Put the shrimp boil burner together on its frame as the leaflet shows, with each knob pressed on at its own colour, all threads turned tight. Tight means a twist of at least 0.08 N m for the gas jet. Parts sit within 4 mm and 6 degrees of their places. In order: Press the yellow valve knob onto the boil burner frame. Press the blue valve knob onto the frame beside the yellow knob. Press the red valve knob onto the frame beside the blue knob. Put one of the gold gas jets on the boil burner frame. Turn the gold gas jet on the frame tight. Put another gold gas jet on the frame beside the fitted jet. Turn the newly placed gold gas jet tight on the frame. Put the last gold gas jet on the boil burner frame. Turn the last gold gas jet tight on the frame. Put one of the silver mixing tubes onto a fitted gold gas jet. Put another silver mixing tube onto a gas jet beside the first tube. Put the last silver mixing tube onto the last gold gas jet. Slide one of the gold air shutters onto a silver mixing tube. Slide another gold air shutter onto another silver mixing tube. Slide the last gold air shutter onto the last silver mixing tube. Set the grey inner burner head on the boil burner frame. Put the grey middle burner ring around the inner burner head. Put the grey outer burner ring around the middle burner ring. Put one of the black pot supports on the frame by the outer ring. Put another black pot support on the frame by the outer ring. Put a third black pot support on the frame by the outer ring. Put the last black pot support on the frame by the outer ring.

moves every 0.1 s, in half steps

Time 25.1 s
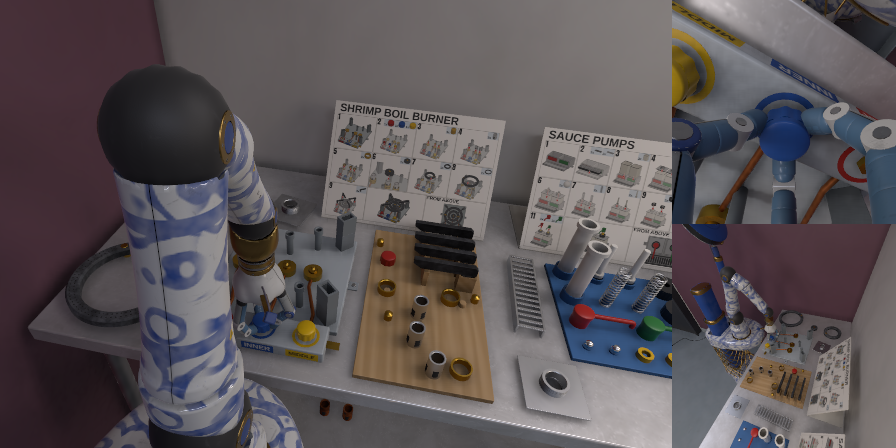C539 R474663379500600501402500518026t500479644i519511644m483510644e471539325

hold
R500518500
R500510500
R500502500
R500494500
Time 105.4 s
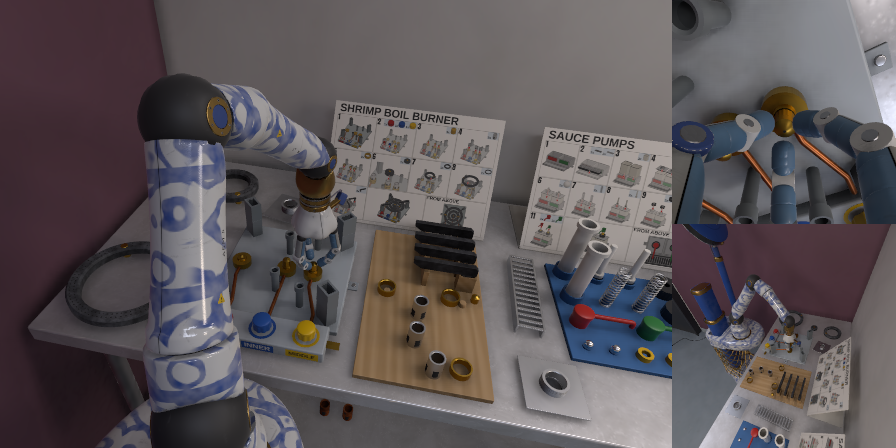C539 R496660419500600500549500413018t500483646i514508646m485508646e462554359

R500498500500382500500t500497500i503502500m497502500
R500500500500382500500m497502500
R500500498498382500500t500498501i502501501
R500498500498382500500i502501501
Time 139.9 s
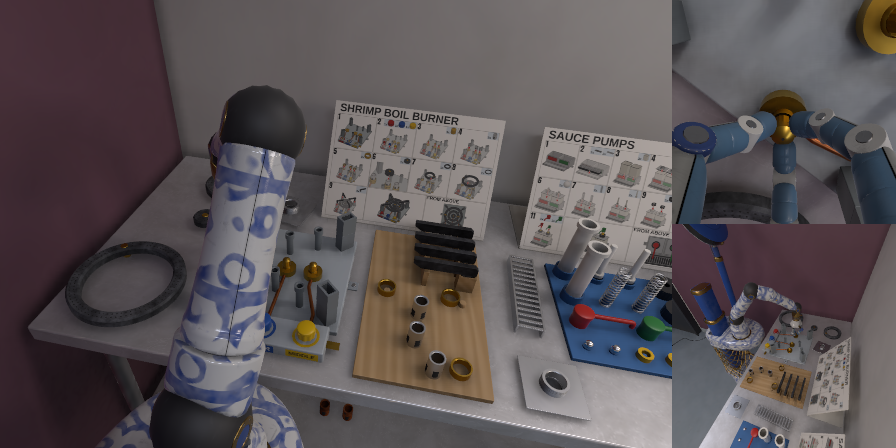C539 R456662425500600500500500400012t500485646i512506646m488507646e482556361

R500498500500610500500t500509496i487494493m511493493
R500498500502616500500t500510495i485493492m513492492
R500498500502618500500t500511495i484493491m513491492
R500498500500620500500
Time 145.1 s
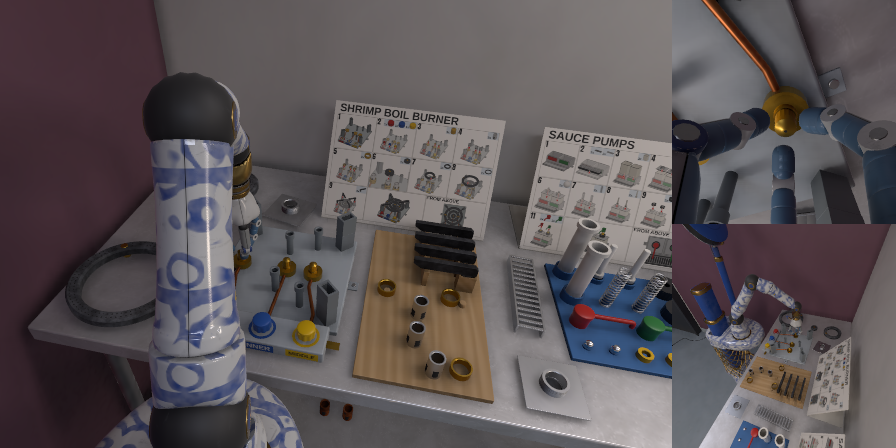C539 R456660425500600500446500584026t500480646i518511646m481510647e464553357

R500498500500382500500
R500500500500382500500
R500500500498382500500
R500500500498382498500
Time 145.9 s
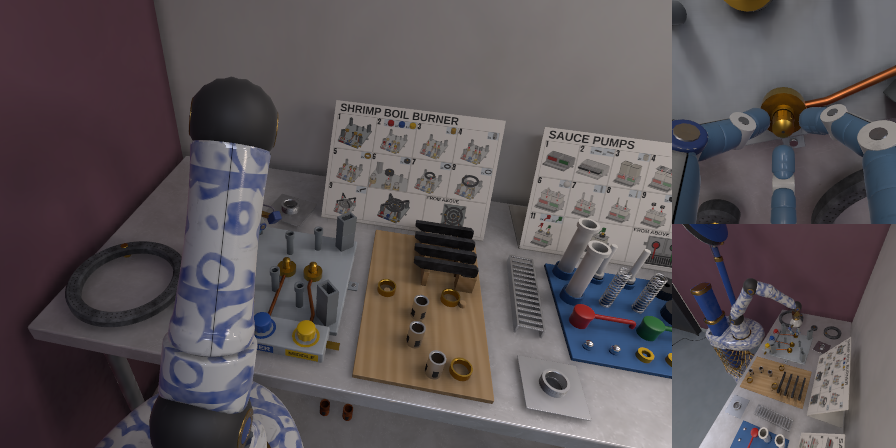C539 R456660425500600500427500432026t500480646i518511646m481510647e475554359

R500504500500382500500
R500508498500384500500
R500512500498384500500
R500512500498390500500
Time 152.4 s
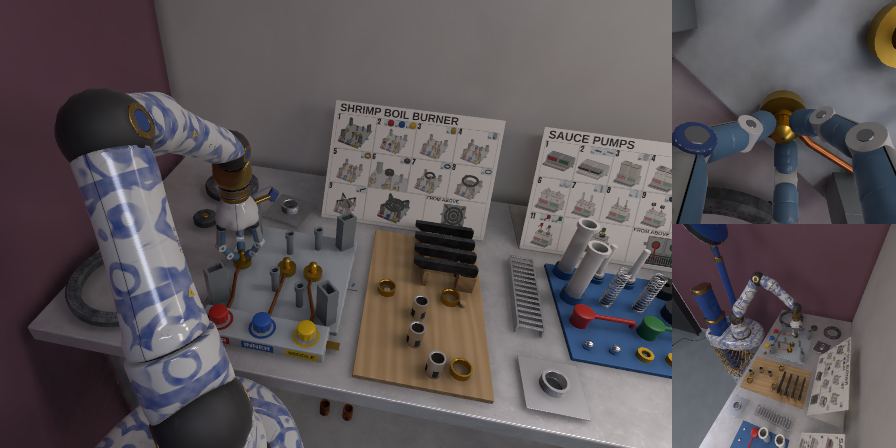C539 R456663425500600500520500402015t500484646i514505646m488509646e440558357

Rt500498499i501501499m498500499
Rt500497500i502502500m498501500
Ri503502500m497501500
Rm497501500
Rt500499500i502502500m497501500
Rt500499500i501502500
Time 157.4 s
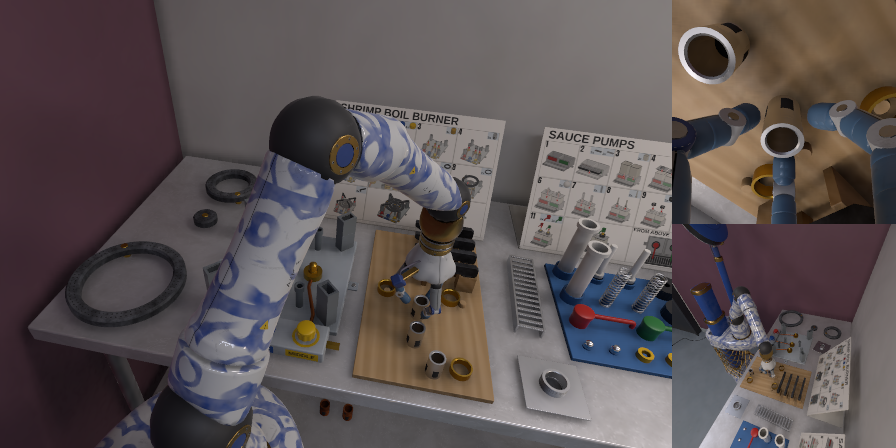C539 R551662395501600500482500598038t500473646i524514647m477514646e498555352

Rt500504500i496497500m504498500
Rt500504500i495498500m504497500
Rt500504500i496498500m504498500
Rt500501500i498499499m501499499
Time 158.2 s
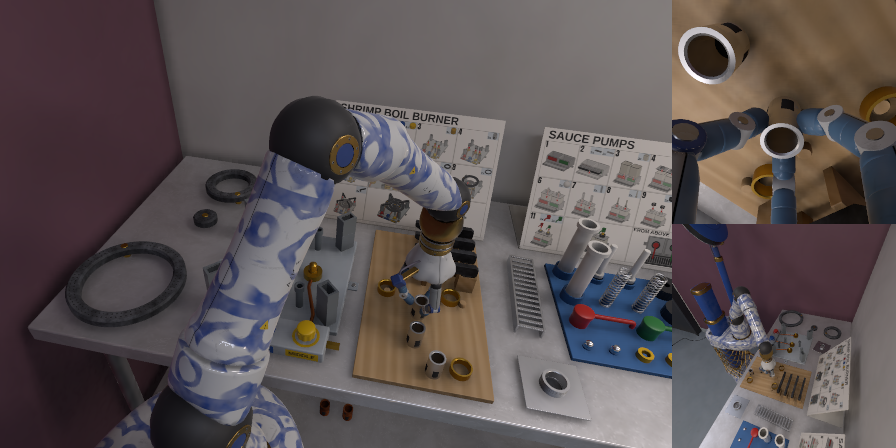C539 R551662395501600500482500598024t500479646i517509646m483510645e498555352

R498488500
R498468500
R485448506
R458434517
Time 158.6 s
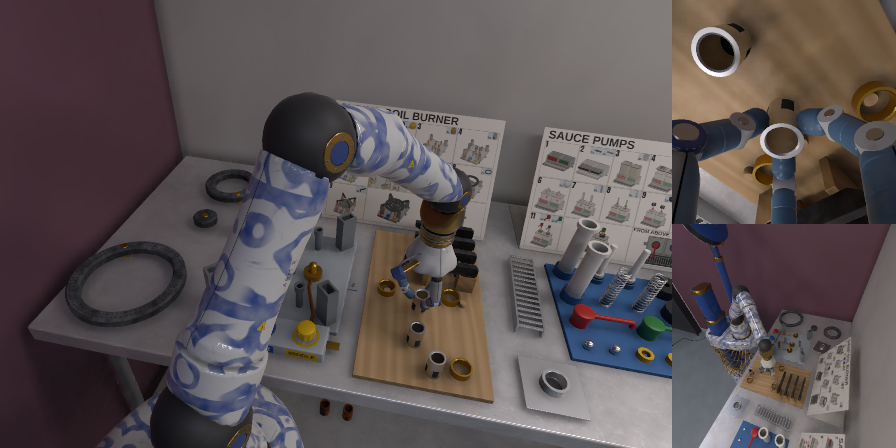C539 R550656395501600500482500598023t500479646i517509646m483510645e495553350

R428438526500498500500
R405458535
R394480540500498502500
R390492542500496502500
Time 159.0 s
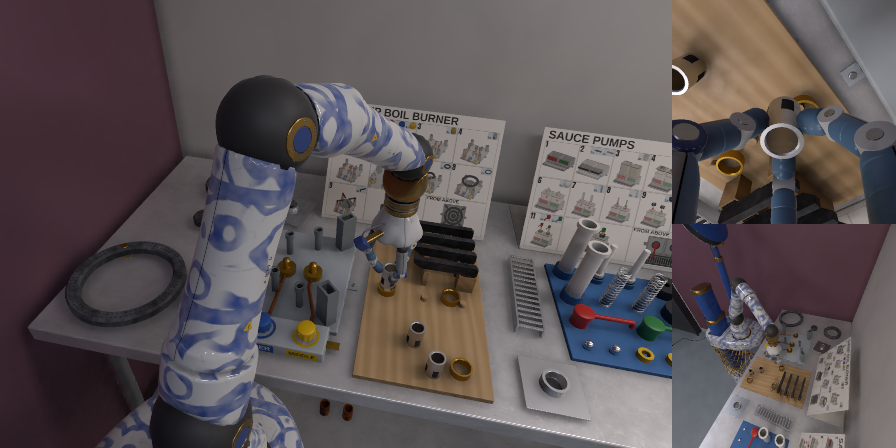C539 R531647402501600500481500598023t500479646i517509646m483510645e485547345

R390498540
R390500540500498502500
R388500543500496502500e463498508
R390500540
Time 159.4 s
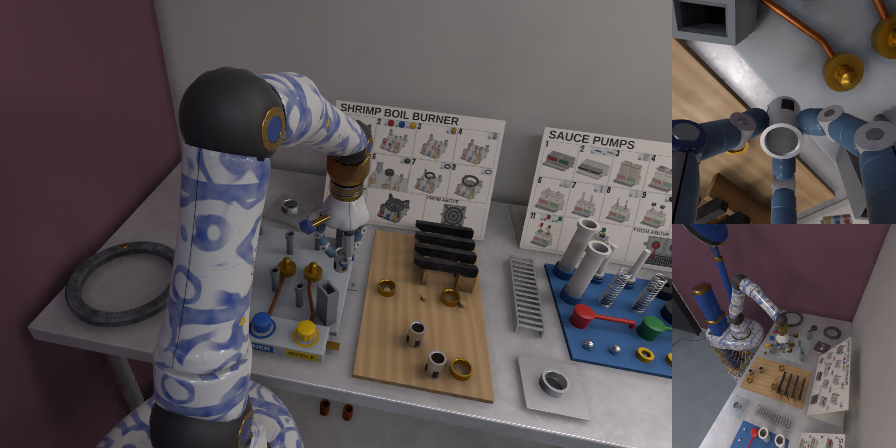C539 R510647410501600500479500598023t500479646i517509646m483510645e477546345

R392502540500498502500
R394506540500498502500
R409512534
R440522523
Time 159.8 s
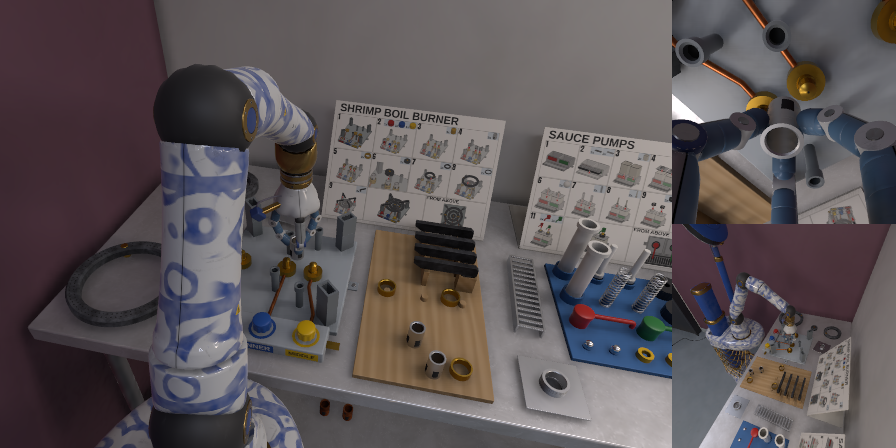C539 R485648419500600500477500597023t500479646i517509646m483510645e471547348

R471522511
R488512503
Rt500513494m514491493
hold
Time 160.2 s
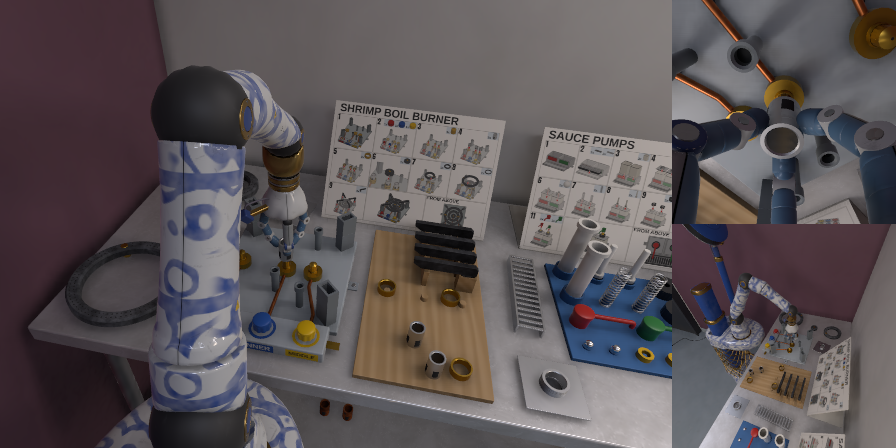C539 R481651421500600500477500597023t500479646i517509646m483510645e470548350

R502500500500498500500
hold
hold
R502504500
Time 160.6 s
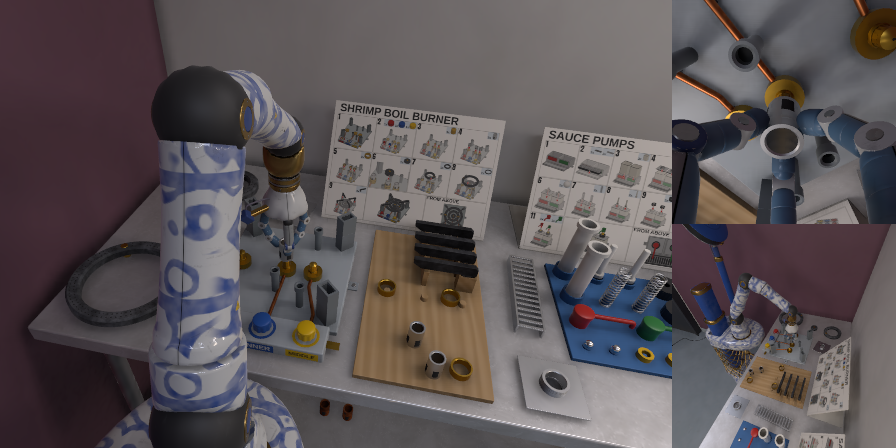C539 R481651421500600500476500597023t500480646i516510646m483510646e470548350

R502510502
R500512502
R500514500
R500520500
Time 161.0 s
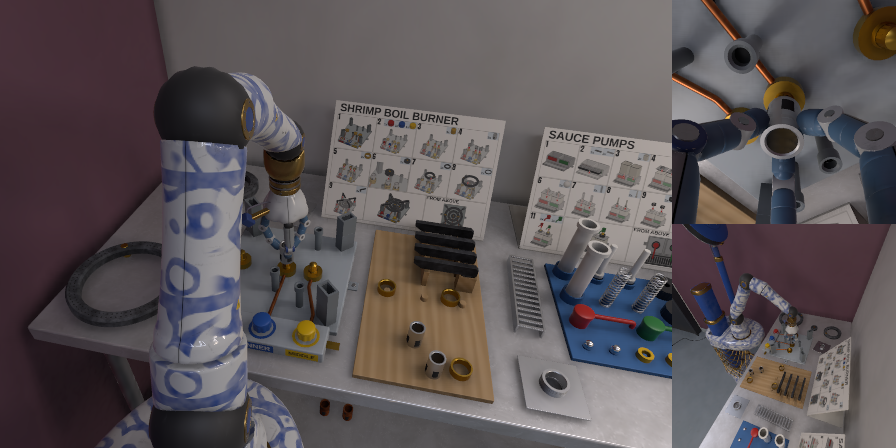C539 R481654421500600500477500597023t500480646i516510646m483510646e470549352

R500526500
R500522500
R500512500
R500506500
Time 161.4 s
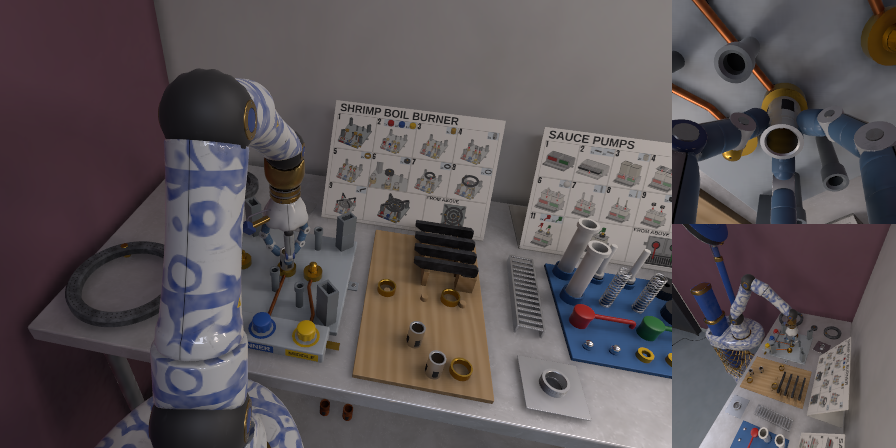C539 R481658421500600500477500597023t500480646i516510646m483510646e470550354

hold
Rt500513494i486490492m515491492
hold
Rt500510495i489493494m512493494
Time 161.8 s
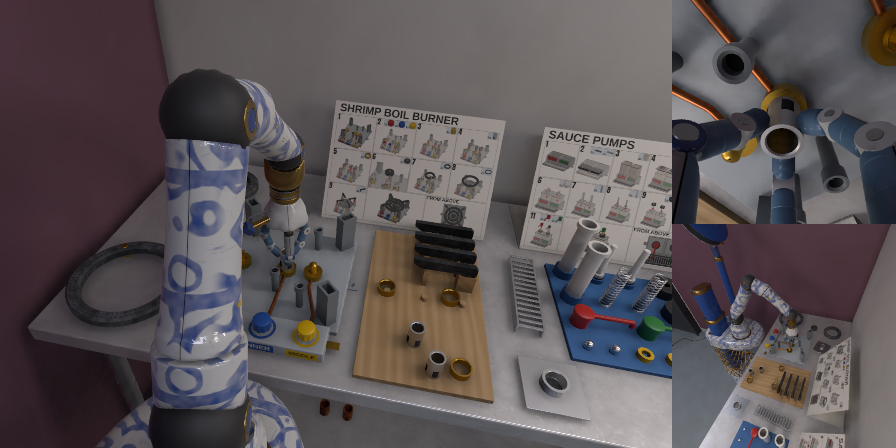C539 R481658421500600500477500597023t500480646i516509646m483510646e470550354

Rt500503499i496498499m504498499
Rt500499500i500501500m499500500
Rt500499500i501501500m499500500
Rt500498500i501501500m498500500
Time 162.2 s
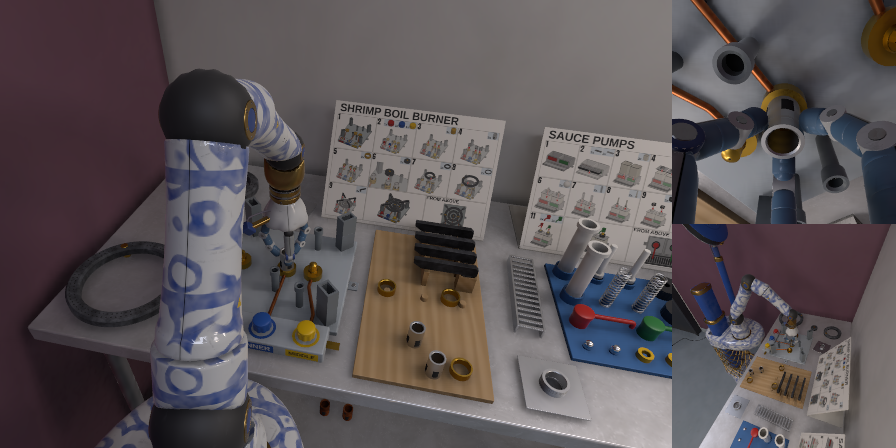C539 R481658421500600500477500597028t500478646i518511646m481511646e470550354

Rt500498500i502501500m498501500
Rt500495500i505503500m496502500
Rm496503500
Ri504502500
hold
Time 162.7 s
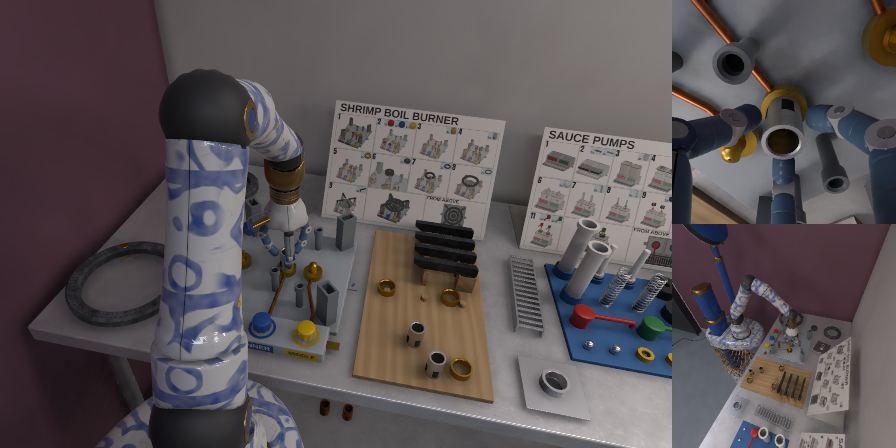C539 R481659421500600500477500597037t500473646i523514646m477513646e470550354

R500496500
R502476498i501500500
R509454493
R536442476500494500500
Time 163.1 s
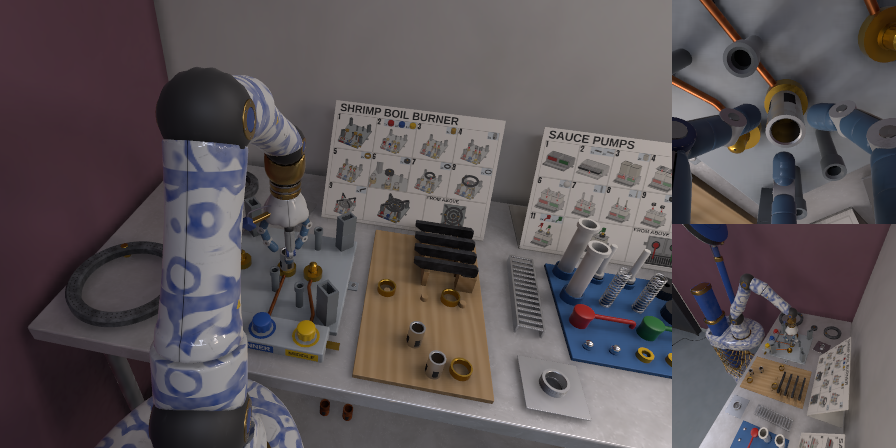C539 R482654420500600500476500597039t500473646i524514646m476514646e470549351

R564442457500486500500
R586460444500480500500
R596480437498478500500
R599494435498474500500
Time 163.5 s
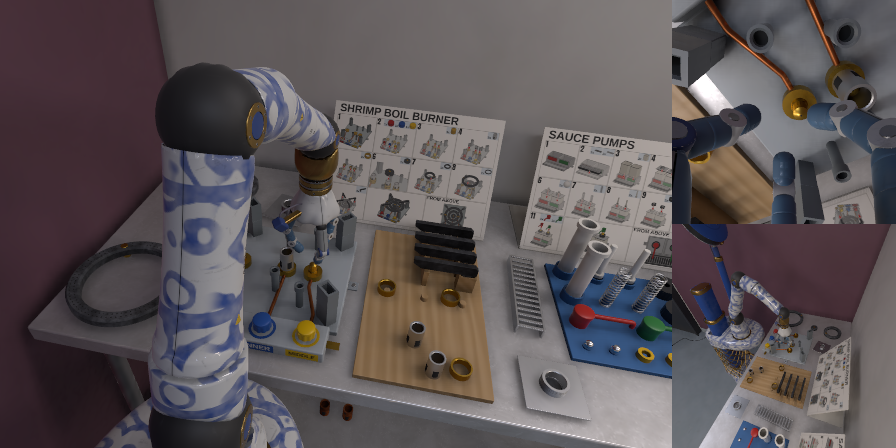C539 R496645411500600501466499594039t500473646i524514646m476514646e475544341

R601498432498472500500
R601500432500472498500
R599500435500472498500
R599500435498472498500
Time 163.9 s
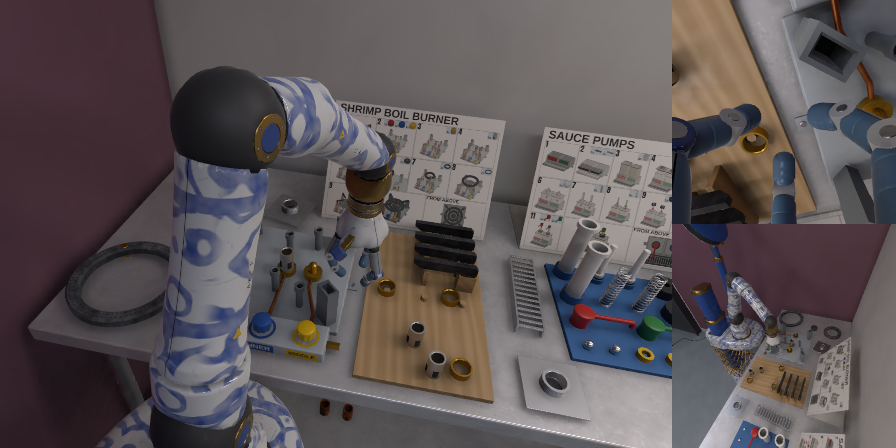C539 R520645395499600501445499584039t500473646i524514646m476514646e480543335

R601502432498472498500
R597506435500476498500
R592512440500480498500
R568520456498488498500
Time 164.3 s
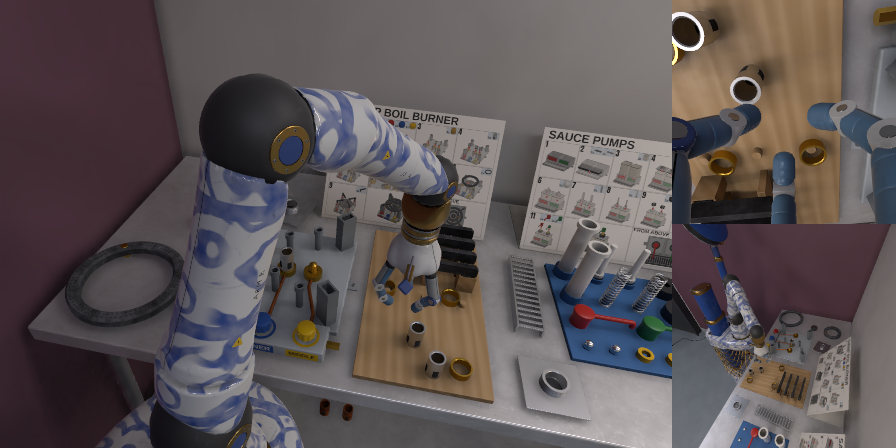C539 R541646381500600501431499572039t500473646i524514646m476514646e487544335

R541526473498494498500
R517518488
hold
R500500500
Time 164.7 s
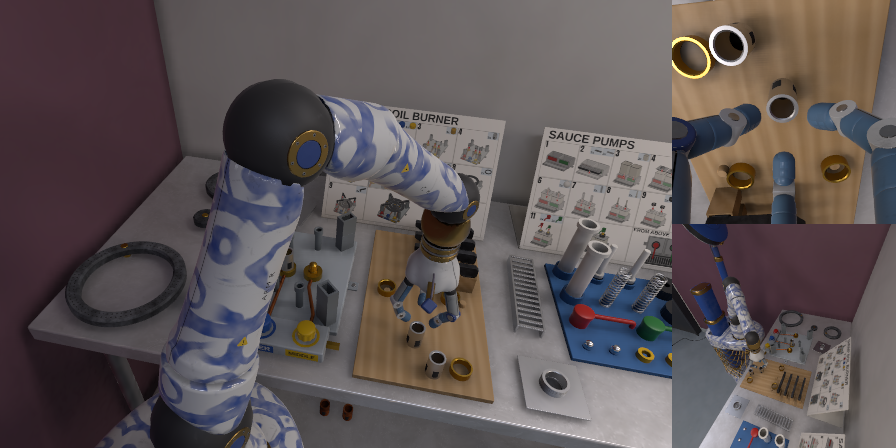C539 R546650378500600500429500571039t500473646i524514646m476514646e490545336

R500500500500500500500
hold
R500502500
R500514502
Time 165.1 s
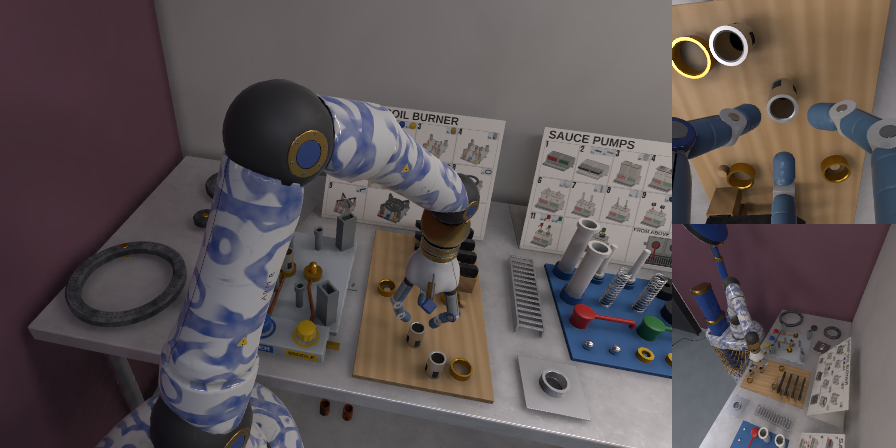C539 R546650378500600500429500570039t500473646i524514646m476514646e490545336

R500530502
R502542502
R502546500
R500538500
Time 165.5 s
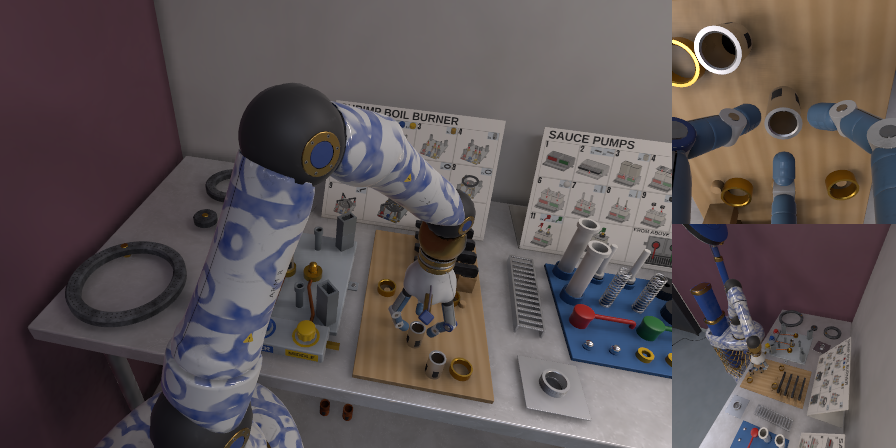C539 R547658378500600500429500570039t500473646i524514646m476514646e493547340

R500524500
R500512500
hold
hold
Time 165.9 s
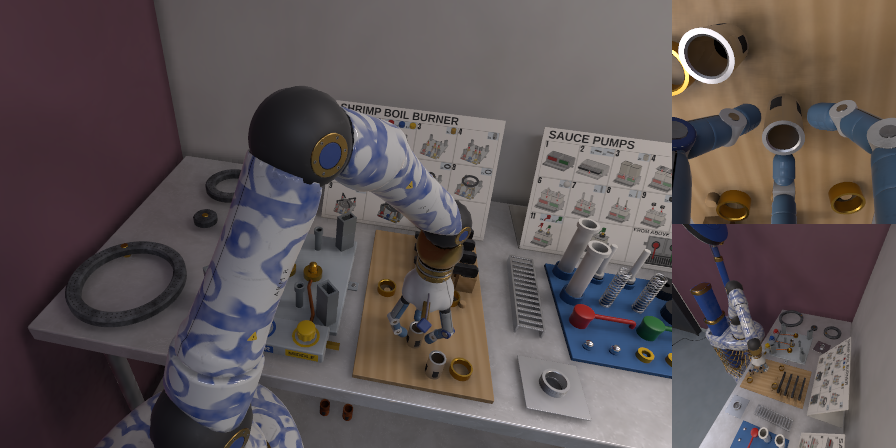C539 R547662378500600500429500571039t500473646i524514646m476514646e494548341

hold
Rt500503500i496498500m504498500
hold
Rt500503500i496498500
Rt500503500i496498500m504498500
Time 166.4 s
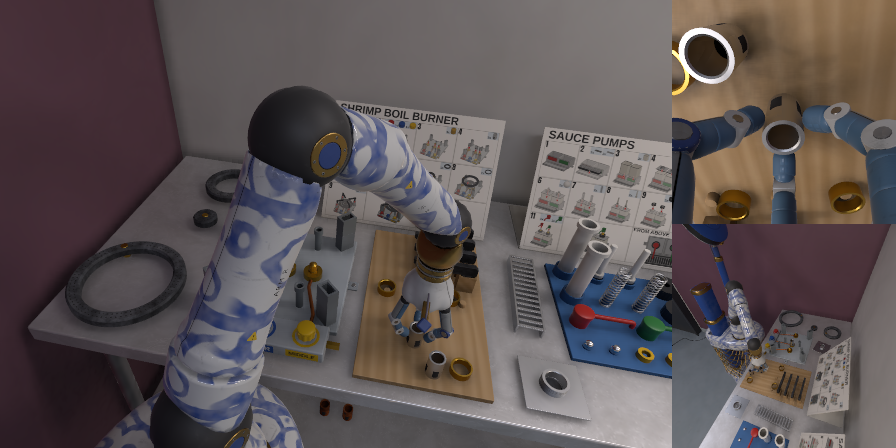C539 R547662378500600500429500571031t500476646i520512646m480512646e494548341

Rt500503500i496498500m504498500
Rt500503500
Rt500499500i499499499m500499499
Rt500504498i493495496m507496496
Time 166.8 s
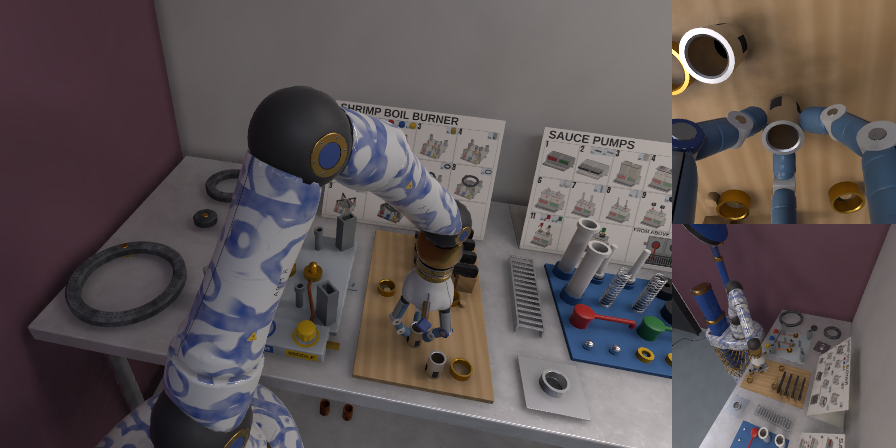C539 R547662378500600500429500571028t500477646i519511647m482511647e494548341

Rt500510496i486492493m513492493
Rt500514494i483490491m516491492
R498488500i484491492
R498464502i485491492
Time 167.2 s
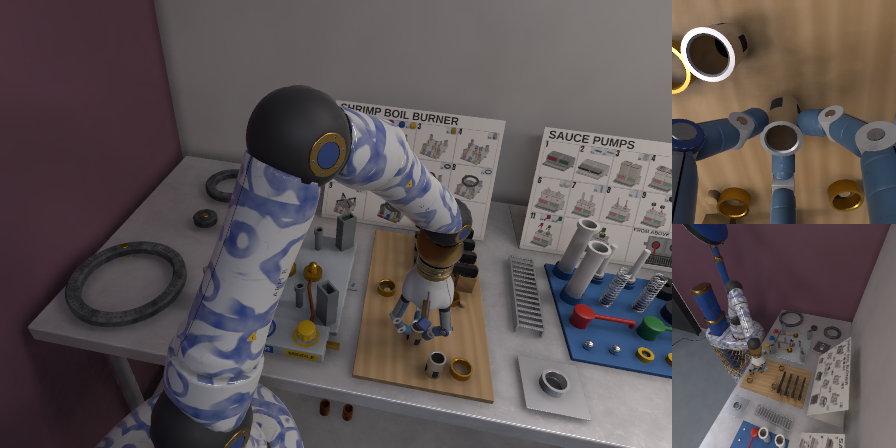C539 R547660378500600500429500570024t500479645i516510645m483509645e494548341

R483444514500498500500
R455434533500496500500
R432440554500492500500
R415462568500490500500
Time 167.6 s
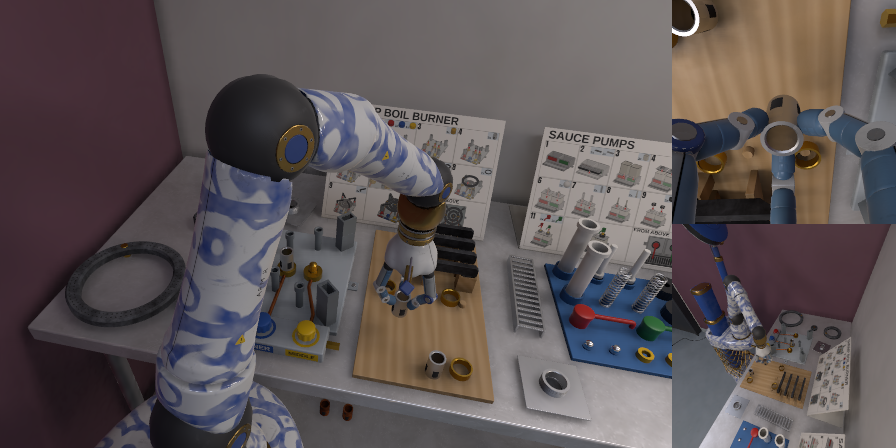C539 R538648385501600500427500568024t500479645i516510645m483509645e487544336

R408484575500490502500
R404496577500490502500
R404500575500488502500
R404500575500488500500
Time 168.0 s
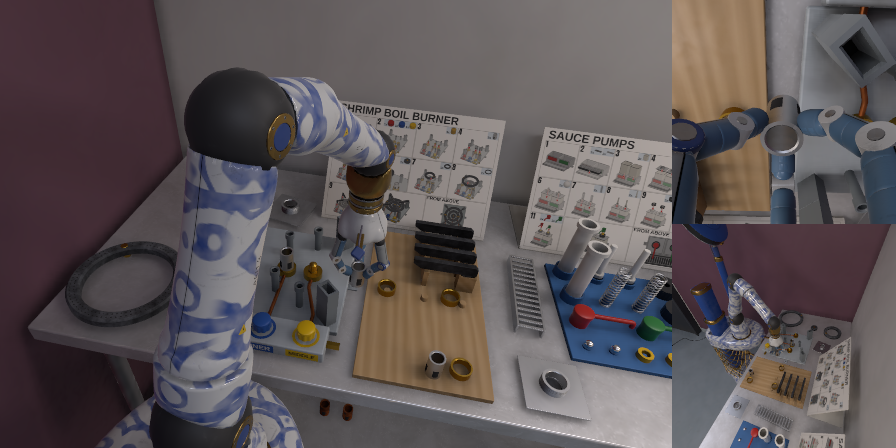C539 R515646403500600500421500561024t500479645i516510645m483509645e481544339

R404502575500490500500e473510533
R406506575502490502500e474514539
R422514561
R450522538500496502500i486490492m516493492
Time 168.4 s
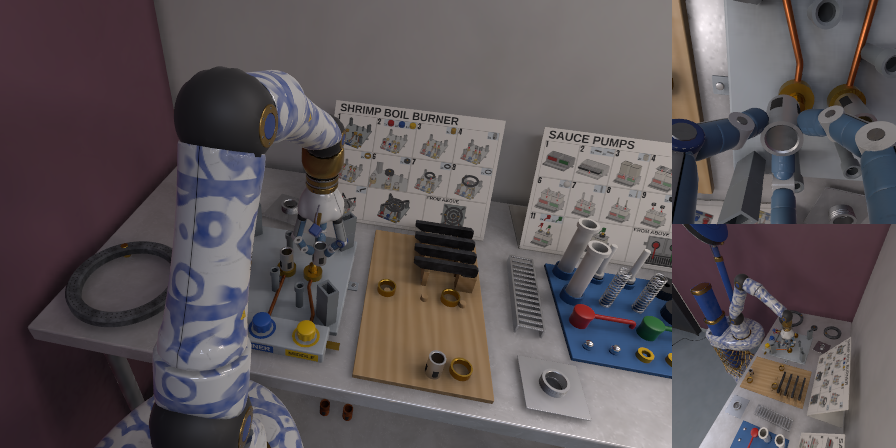C539 R497648417500600500418500557024t500479645i516510645m483509645e476547347

R474522519
R493512507
R500502502502500500500
hold
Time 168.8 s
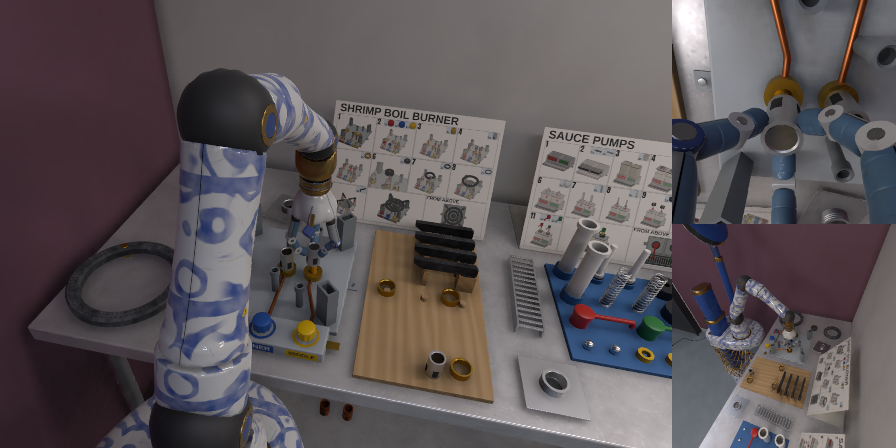C539 R495651418500600500417500556024t500479645i517509645m483510645e476548350

hold
R500504500
R500510502
R500512502m515492493
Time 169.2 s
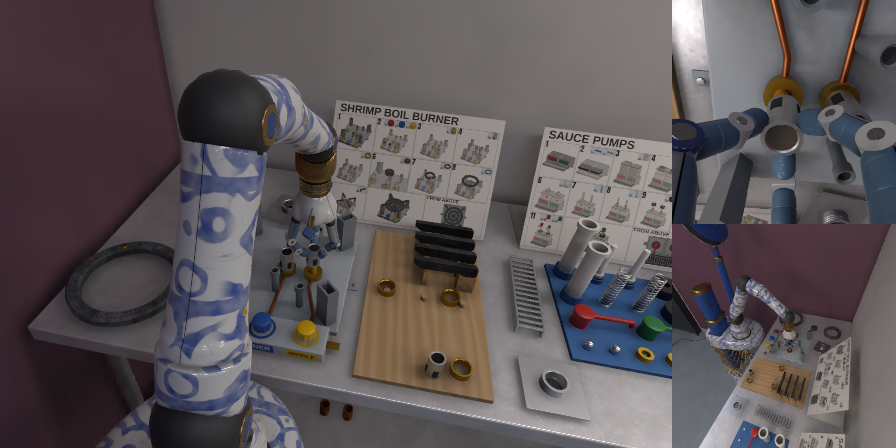C539 R495652419500600500417500556024t500479645i517509645m483510645e476549350

R502514500
R502520500
R500526500
R500522500
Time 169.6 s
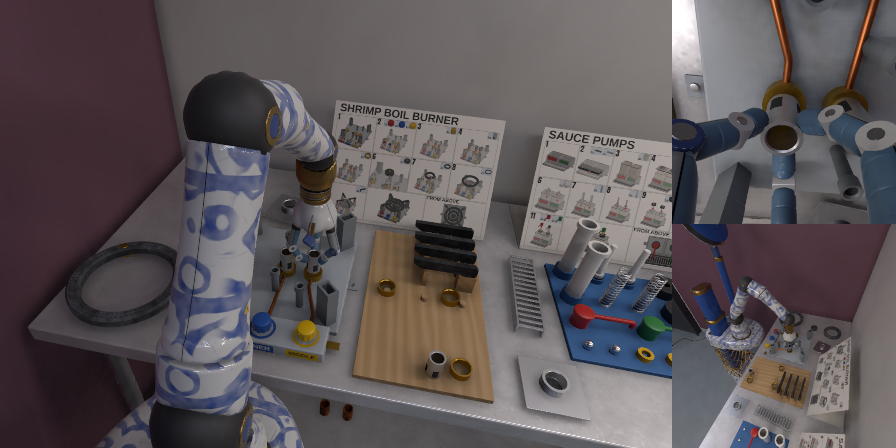C539 R496657419500600500417500556024t500479645i517509645m483509646e476550352

R500514500
hold
hold
hold
Rt500510496i489493495m511494495
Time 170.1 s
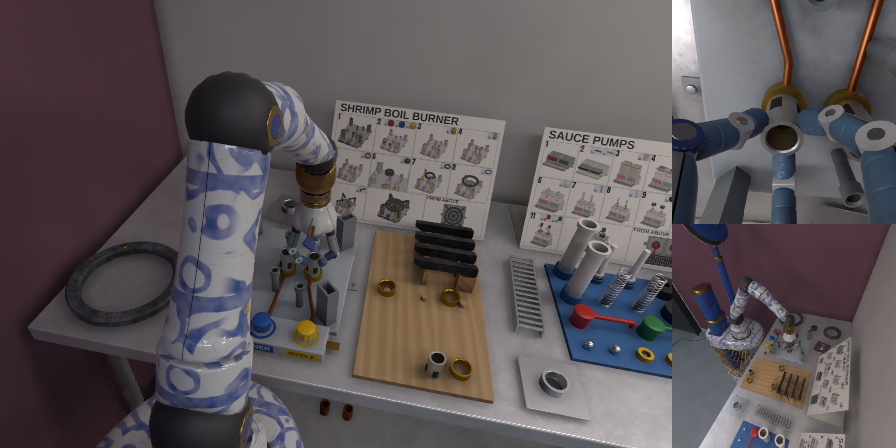C539 R496658419500600500417500556024t500479645i517509645m483510646e477550353

Rt500503499i496497499m504498499
Rt500499500i501500500m499500500
Rt500499500i501500500m499500500
R500502500t500498500i501501500m499501500
Rt500498500i502501500m498501500
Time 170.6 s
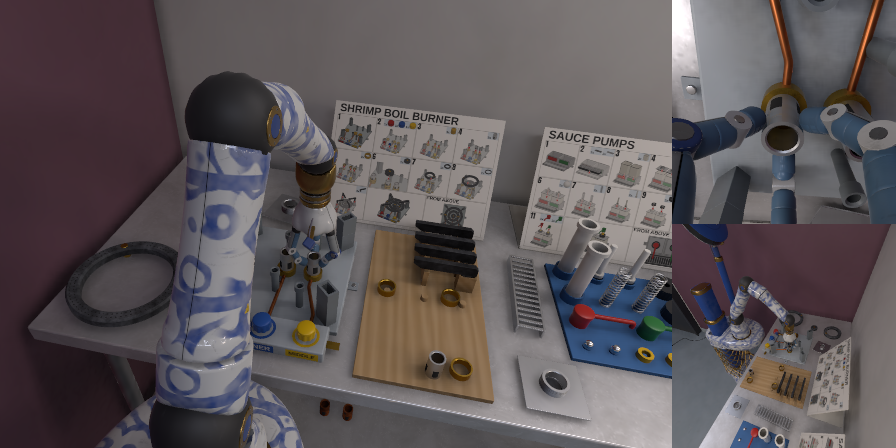C539 R496658419500600500417500556028t500477646i519511646m481511646e477550353

Rt500496500i503502500m497502500
Rt500498499i502501499
Rt500498500i503502500m497502500
Rt500499501i503502500m497502500
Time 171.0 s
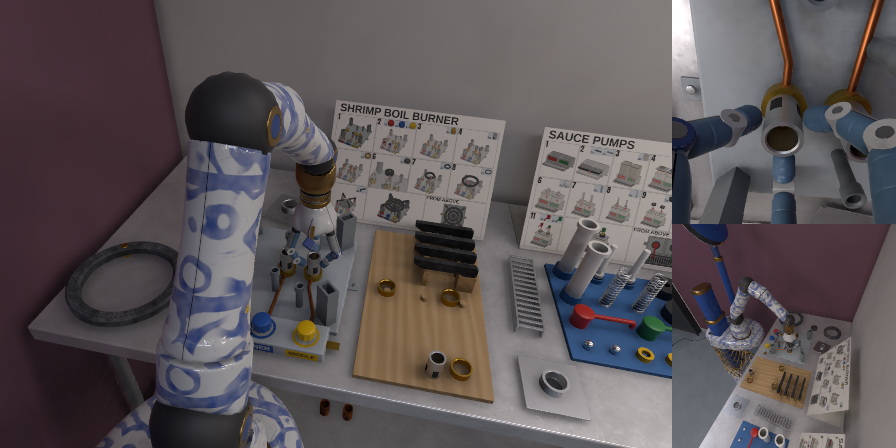C539 R496658419500600500417500556035t500474645i522512646m478513646e477550353

R500496500
R502474498t500499501
R509452491
R533442468
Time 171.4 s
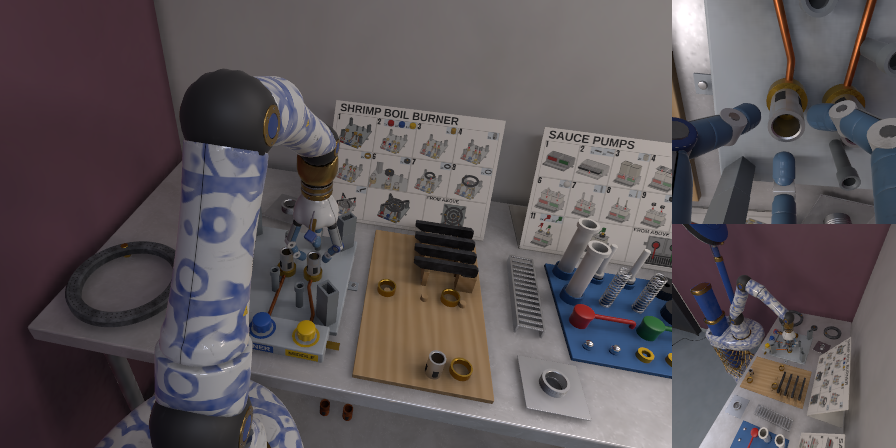C539 R497651417500600500417500556039t500472647i524514646m476514646e476549350

R560446441
R578464423
R583484416
R587496414
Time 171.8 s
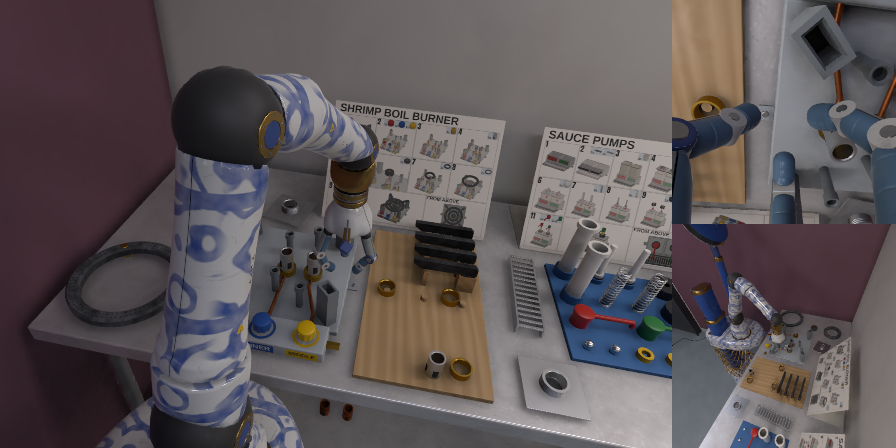C539 R513645401500600501417499556039t500472647i524514646m476514646e479544338

R589498414
R589500414
R587500414
R587500414
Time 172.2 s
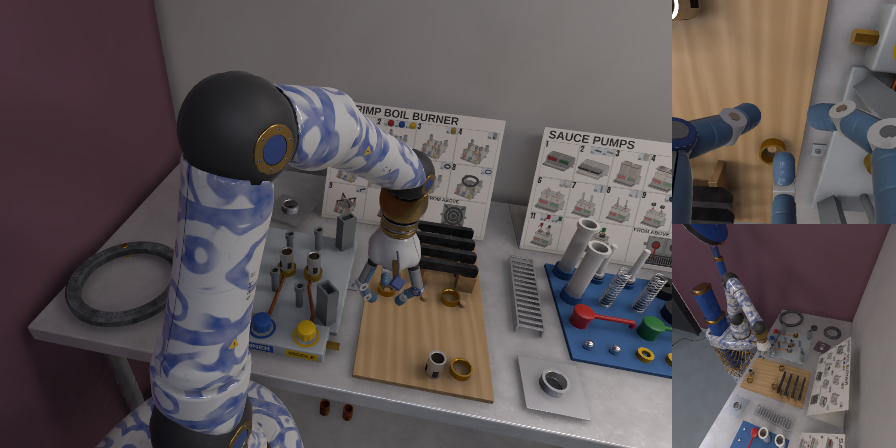C539 R533645383500600501417499556039t500472647i524514646m476514646e482542332

R585502414
R585506416
R582512421
R560522439
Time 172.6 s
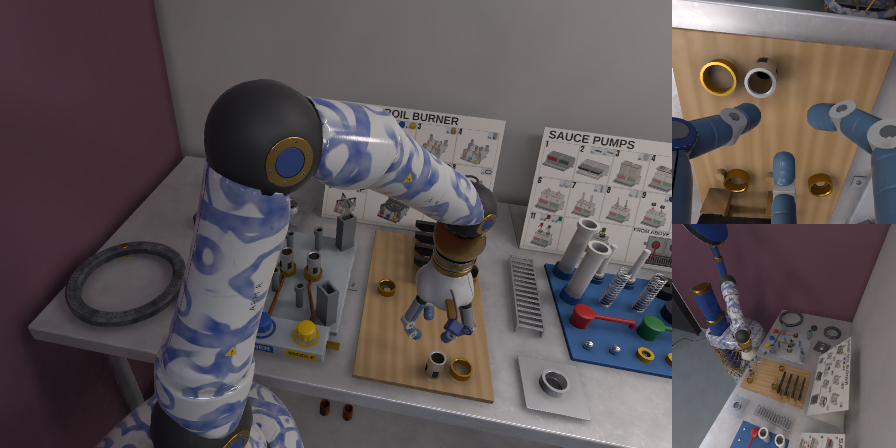C539 R550647365499600501417499556039t500472647i524514646m476514646e488543330

R536526464
R516516484
R506506495
hold
hold
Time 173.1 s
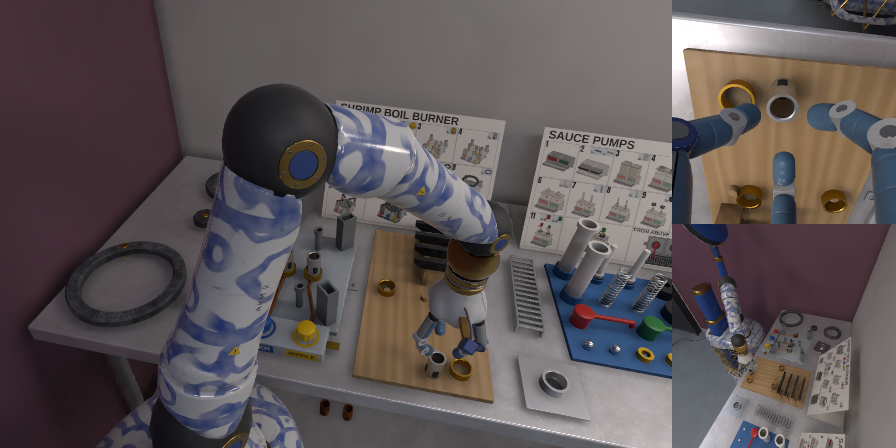C539 R553650362500600501417500556039t500472647i524514646m476514646e491544331

R500526502
R502552502498500500500
R502558502
R500544502
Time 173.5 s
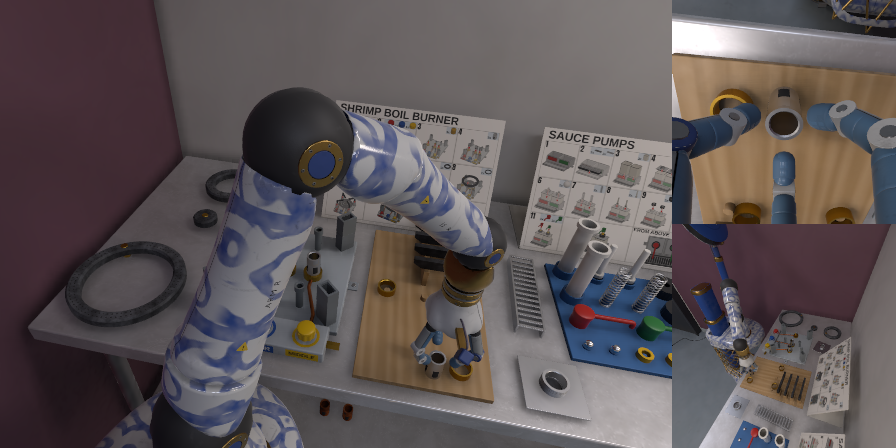C539 R554659362500600499417500556039t500472647i524514646m476514646e495546335

R498524500
hold
hold
hold
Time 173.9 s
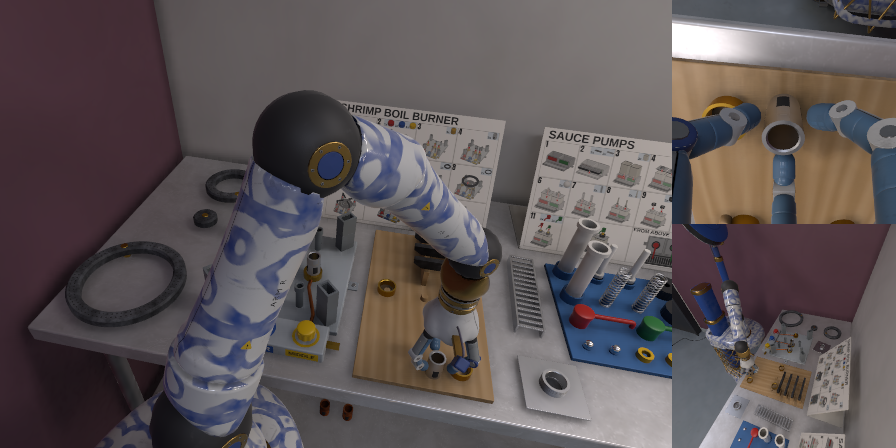C539 R554662362500600500417500556039t500472647i524514646m476514646e496547336

Rt500503500i499499500m502499500
Rt500505500i497498500m504498500
Rt500505500
Rt500505500i497498500m504498500
Rt500504500i497498500m504498500
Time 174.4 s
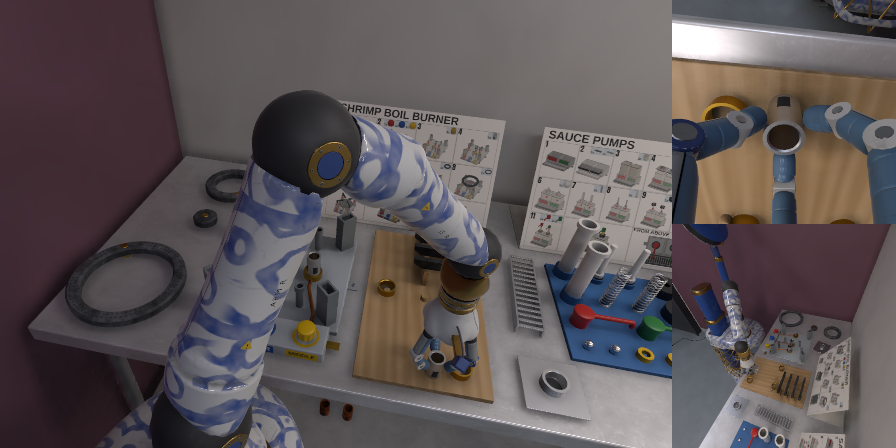C539 R554662362500600500417500556030t500478647i521512646m480512646e496547336

Ri497498501
Ri500501500m500499500
Rt500506497i494497497m506496497
R500496500t500511495i487493493m513492493
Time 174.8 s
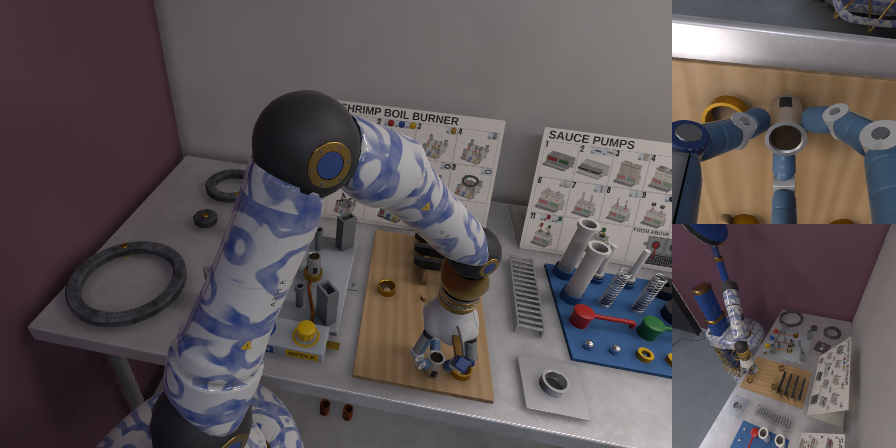C539 R553662362500600500417500556026t500480646i519511646m482511646e496547336

R500474502t500512494i486491492m515491492
R495448507t500512495i485491492m516491492
R481424524t500512495i484491492m516491492
R463412546
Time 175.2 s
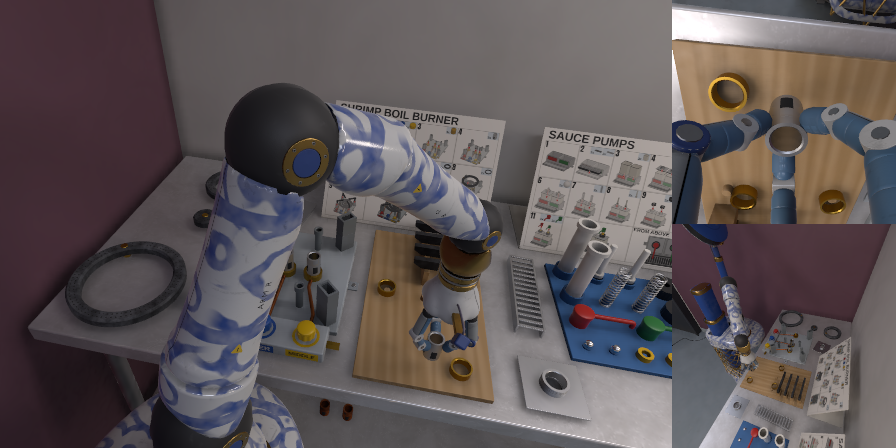C539 R551649366500600500417500556024t500481646i519511645m482510646e491544332

R439430569t500512494
R423458585500500500500
R414482592
R407494591
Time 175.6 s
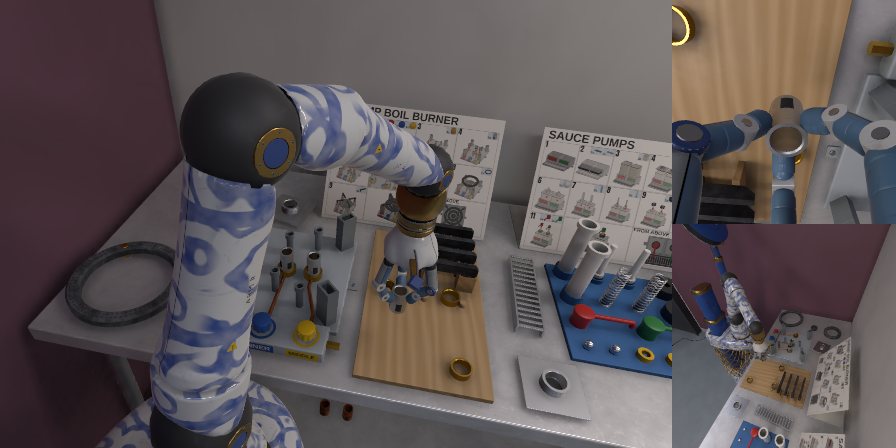C539 R534641384501600499417501556024t500482646i519511645m482510646e483542331

R403500585m517492492
R400500581
R398500578
R394500574
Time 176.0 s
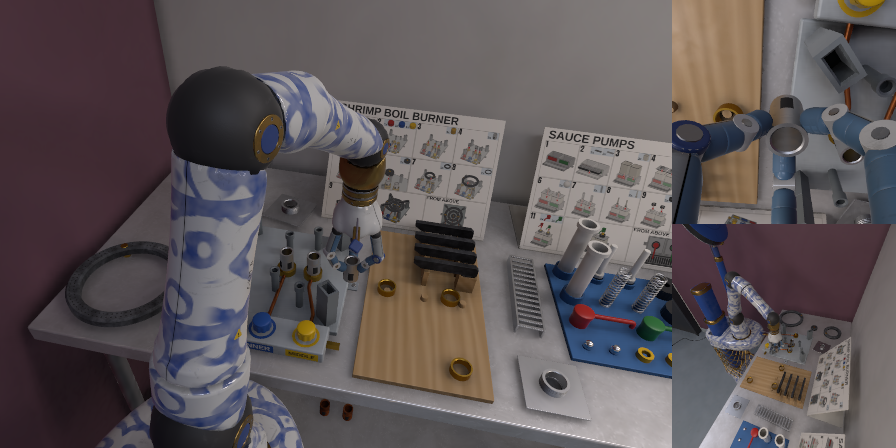C539 R512641401501600499417501556024t500482646i519511645m482510646e479543335

R393500568
R390500564
R386498561
R383500555502498502500
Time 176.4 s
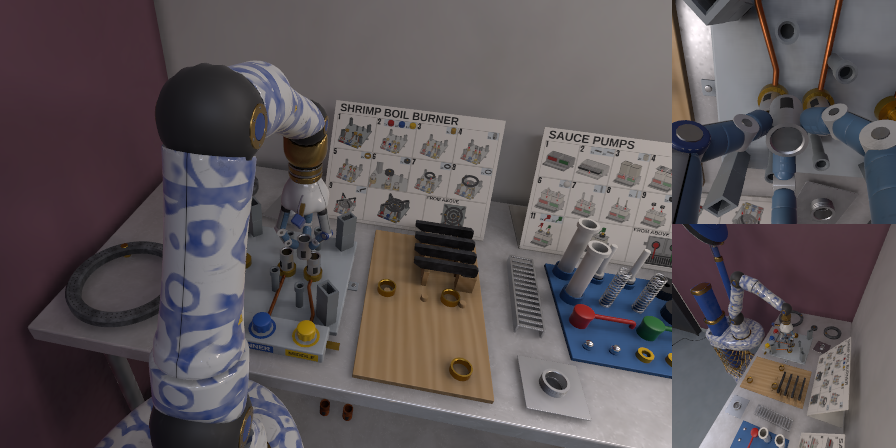C539 R488641414501600499417501556024t500482646i519511645m482510646e474544341

R383502549
R382504545e463512532
R384514541
R391528534t500511495m517492491
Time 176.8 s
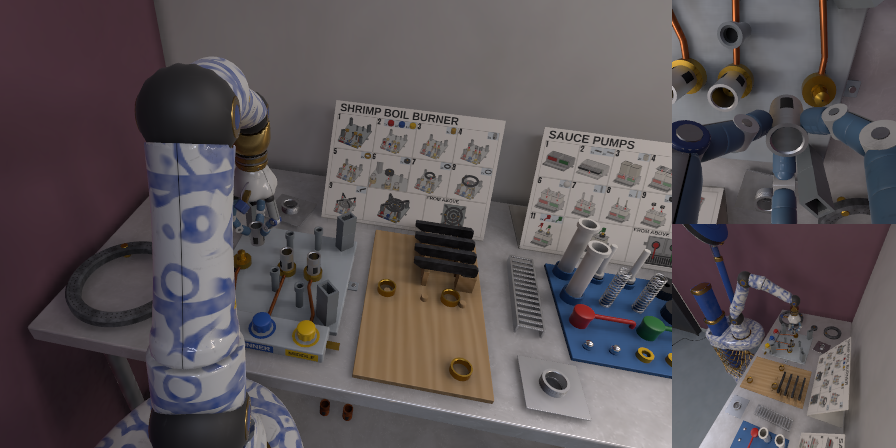C539 R466643423501600499417501556024t500482646i519511645m482510646e467547348

R428542522
R465544510
R488528501
R498510500
